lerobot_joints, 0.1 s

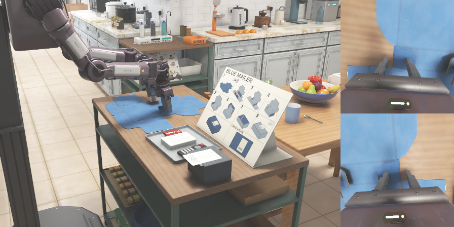R joints 27 -2 -16 57 -10 -74 26, 605 -107 896, 17 0 -99, -1 -100 0, 50. L joints 28 -3 -18 55 -10 -73 27, 606 97 895, 17 0 -99, 0 -100 0, 50. Torso joints 921. Base. Camera -98 -1612 1545, 40 84 -38, 90 -43 -1
{"right_j1.pos": 27.4, "right_j2.pos": -2.2, "right_j3.pos": -16.1, "right_j4.pos": 56.7, "right_j5.pos": -10.2, "right_j6.pos": -73.8, "right_j7.pos": 26.2, "right_grip.pos": 45, "left_j1.pos": 28.3, "left_j2.pos": -2.6, "left_j3.pos": -17.6, "left_j4.pos": 55.2, "left_j5.pos": -10.3, "left_j6.pos": -73.1, "left_j7.pos": 27.2, "left_grip.pos": 46, "t1.pos": 921.0, "forward.pos": 0.0, "left.pos": 0.0, "turn_left.pos": 0.0}

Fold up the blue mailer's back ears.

{"right_j1.pos": 28.5, "right_j2.pos": -2.6, "right_j3.pos": -17.0, "right_j4.pos": 52.4, "right_j5.pos": -9.3, "right_j6.pos": -70.5, "right_j7.pos": 26.2, "right_grip.pos": 45, "left_j1.pos": 29.5, "left_j2.pos": -3.1, "left_j3.pos": -18.4, "left_j4.pos": 50.9, "left_j5.pos": -9.5, "left_j6.pos": -69.9, "left_j7.pos": 27.1, "left_grip.pos": 46, "t1.pos": 921.1, "forward.pos": 0.0, "left.pos": 0.0, "turn_left.pos": 0.0}
